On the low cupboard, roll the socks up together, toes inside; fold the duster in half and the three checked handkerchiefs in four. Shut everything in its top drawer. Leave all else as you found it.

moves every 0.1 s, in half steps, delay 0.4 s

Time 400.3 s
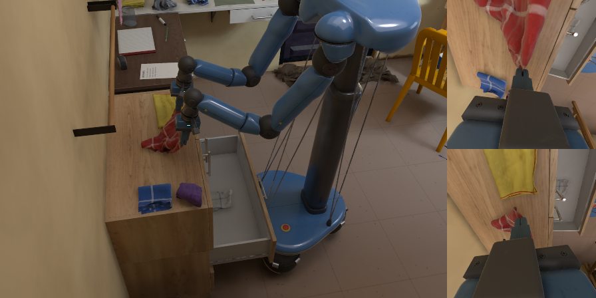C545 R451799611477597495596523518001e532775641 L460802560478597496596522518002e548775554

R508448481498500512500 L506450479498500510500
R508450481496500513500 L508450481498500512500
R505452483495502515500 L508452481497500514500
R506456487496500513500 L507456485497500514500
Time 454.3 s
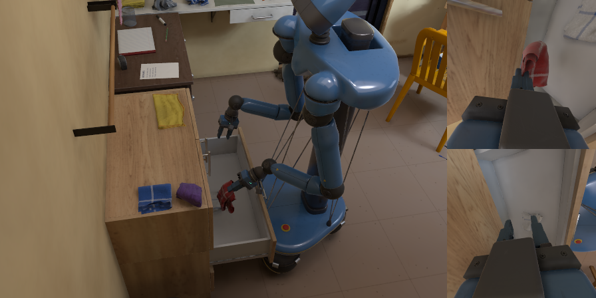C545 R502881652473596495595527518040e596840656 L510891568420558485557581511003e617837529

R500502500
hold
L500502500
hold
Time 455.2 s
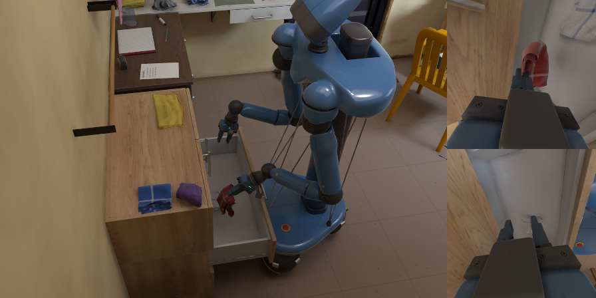C545 R502889652473596495595527518040e596848656 L510898568420558485558581511003e617845528

L461536491501500492500
L461536493501500492500
L459536492501500494500
L459534492501500496500
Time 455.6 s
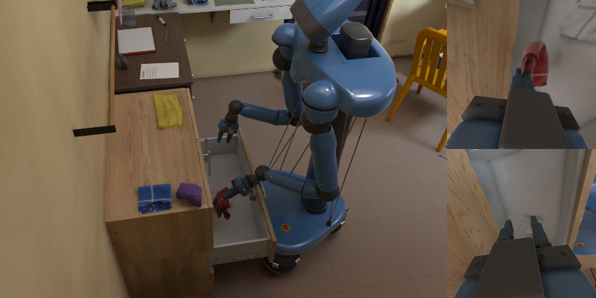C545 R502889652473596495595527518040e596848656 L504903567423562486561578511003e614847536

L461534493501500496500
L465534494501500496500
L474534495
L486534497501500496500
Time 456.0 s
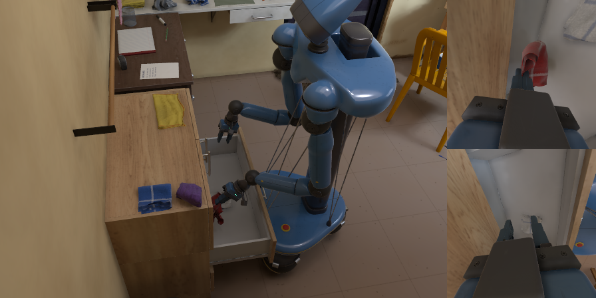C545 R502889652473596495595527518040e596848656 L494912565427567486566574512003e607850543

L496534499501500496500
L502534500501500496500
L506534501501500496500
L510534502501500494500
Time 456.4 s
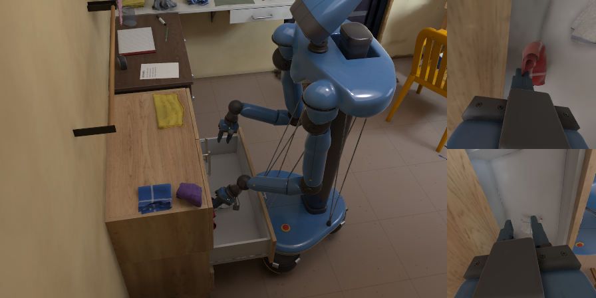C545 R502889652473596495595527518040e596848656 L486919564429569487568573513003e598851547

L518536503501500492500
L522534504502500488500
L530534505502500488500
L535532506502500488500
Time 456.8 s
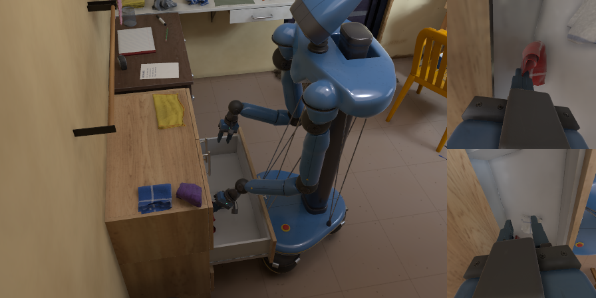C545 R502889652473596495595527518040e596848656 L486928563431571487570571513003e595851548

L539532507502500488500
L539530507502500488500
L539530507502500488500
L537530507503500486500
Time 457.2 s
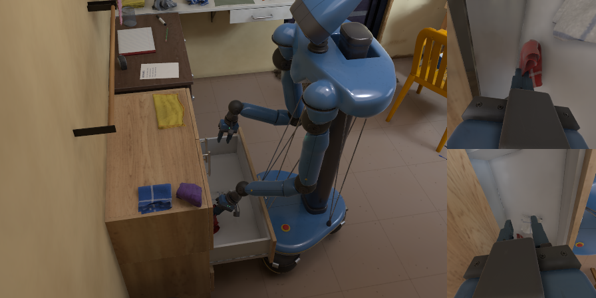C545 R502889652473596495595527518040e596848656 L490935564436576488575565514003e594851549

L537530507503500486500
L535528508503502486500
L533524506504502487500
L531522506504500487500
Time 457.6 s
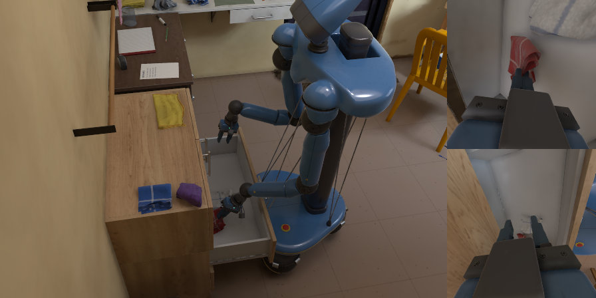C545 R502889652473596495595527518040e596848656 L498941566442581489579559515003e595851548

L531520506503500486500
L528516505502500488500
L526512505502500490500
L524510504501500492500
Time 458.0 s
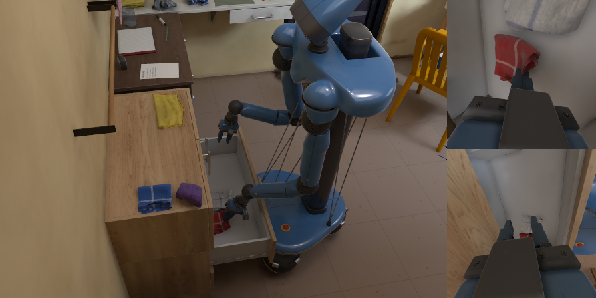C545 R502889652473596495595527518040e596848656 L506948567450586491585550515003e596851547

L514506503501500494500
hold
hold
L500496500501500496511
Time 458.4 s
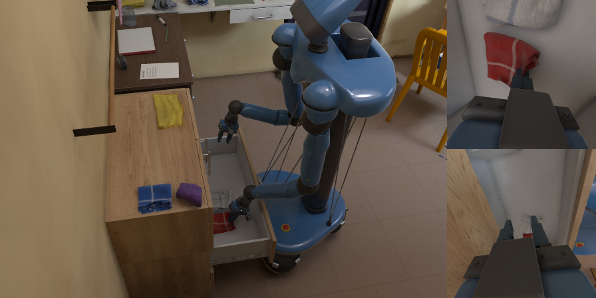C545 R502889652473596495595527518040e596848656 L513952568459591493589542516003e596851547

L500494502501500492523
L504494503501500492500
L510492502500500490540
L518492501501500486531
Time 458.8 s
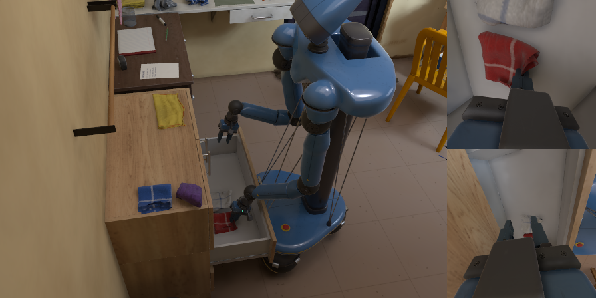C545 R502889652473596495595527518040e596848656 L515953569462592493591539517003e597851547

L520492504503498484535
L524492504504500480500
L524492504504500478500
L522496504503500482500
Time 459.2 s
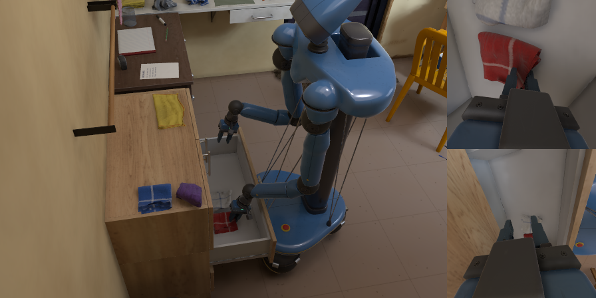C545 R502889652473596495595527518040e596848656 L516952569468594494593533517029e596851547

L520498504503500484500
L518498503503500486500
L515496505502500488500
L510484502501500492500
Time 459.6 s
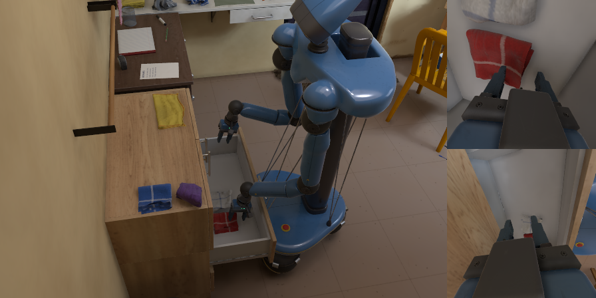C545 R502889652473596495595527518040e596848656 L521950570482598496597519518064e596851547

L502466500
L494446497500500502500
L487430496499500504500
L488426490499500504500
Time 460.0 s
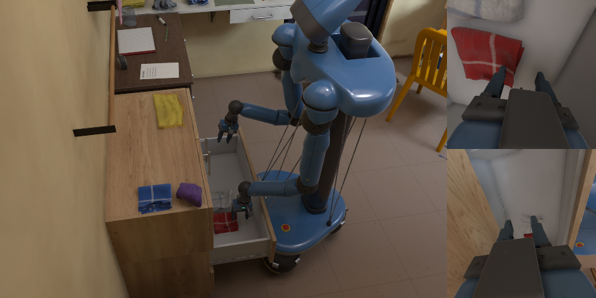C545 R502889652473596495595527518040e596848656 L525949571492600498598508518064e595851548

L489426484499500506500
L491428480499500506500
L493432480499500506526
L494438479499498506500
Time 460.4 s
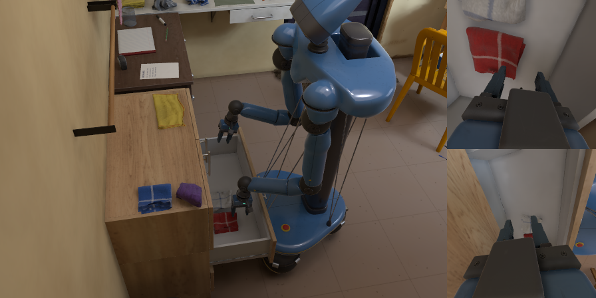C545 R502889652473596495595527518040e596848656 L525940571492600498598508518064e599851546

L492442476499492508500
L494446477502482509500
L494448477505472507500
L494450475507466507500
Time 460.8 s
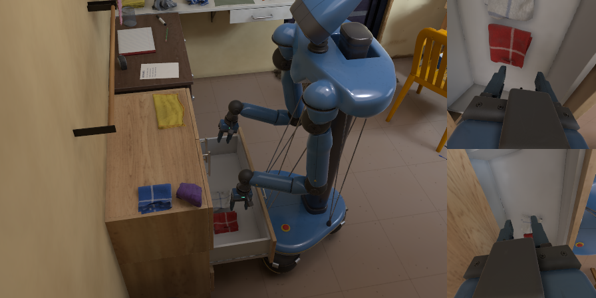C545 R502889652473596495595527518040e596848656 L522922567487599498598513518064e605850545

L493450474507466507500
L493452472507466507500
L493454472507466507500
L495456473507468507500
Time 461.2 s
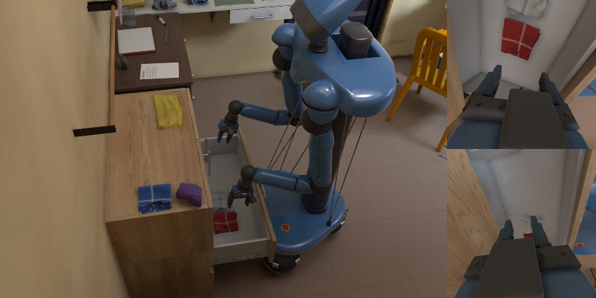C545 R502889652473596495595527518040e596848656 L521911562482598498595518527082e609849545

L495458471506468509500
L496460469506466509500
L494462468507466507500
L494466468507466507500
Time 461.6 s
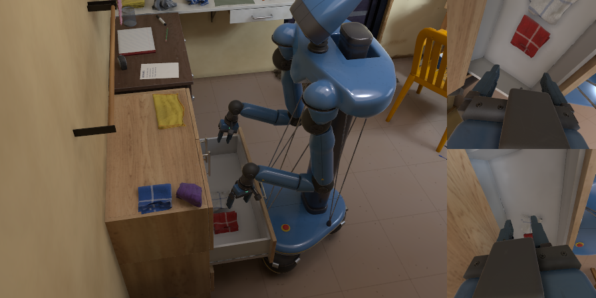C545 R502889652473596495595527518040e596848656 L519899555477597498581521555090e612849547

L494468466507466507500
L494470464507466507500
L494474466507470507500
L498486479503482505500
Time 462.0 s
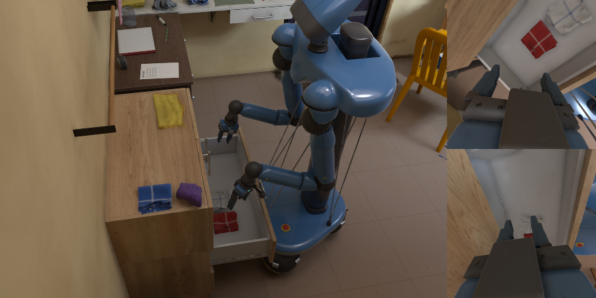C545 R502889652473596495595527518040e596848656 L519891550472596497565522573090e614849549

L499496494
hold
hold
hold
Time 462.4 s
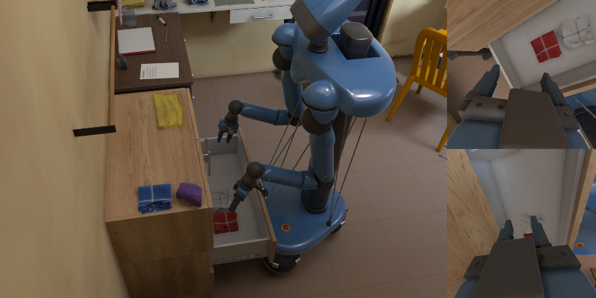C545 R502889652473596495595527518040e596848656 L517883541467594494541520589090e613849552

R501500496504486499490
R501502494508470499500
R501504494510464500500
R501504494510464500500
R501504494508464499500
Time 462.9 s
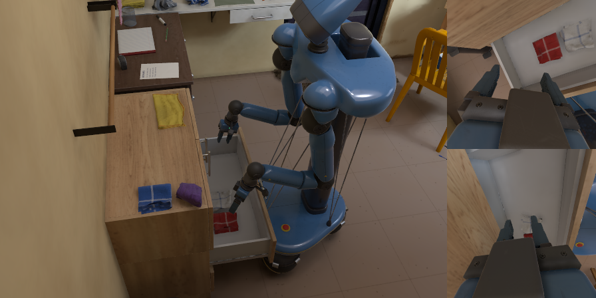C545 R502889652473596495595527518040e596848656 L517883540467594493538520590090e613849552

R501504494508464499500
R501506494508464499500
R501506494510464500500
R499506494510464500500
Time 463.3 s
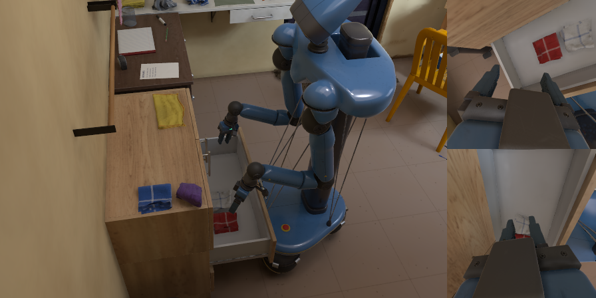C545 R502890651475597495587525542030e595848657 L517883540467594493538520590090e613849552

R499506494508464499500
R499508494508464499500
R501508492510464500500
R501508492510464500500
